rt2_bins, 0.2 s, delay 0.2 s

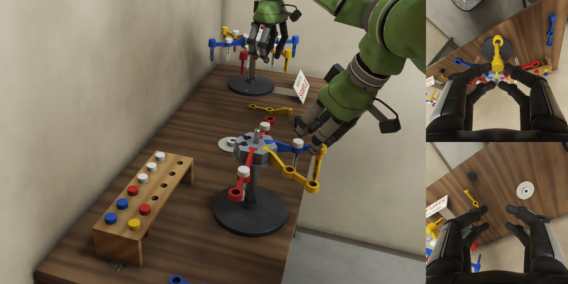R 463 -314 235, 0 0 -100, 45 89 0, 29, tips 18 -23 146, 18 22 146, -18 23 146, -18 -23 146. L 287 131 258, 37 -22 -90, 51 86 0, 18, tips 18 18 146, 18 -16 145, -18 -10 143, -18 10 144. Base. Camera 273 814 647, 24 -82 -52, -95 -30 3

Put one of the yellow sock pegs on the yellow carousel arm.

0 128 128 128 128 128 128 196 128 128 128 128 128 128 128 128 128 128 128 128 127 128 124 134 119 128 250 128 128 128 128 128 128 128 128 128 128 128 128 128 128 128
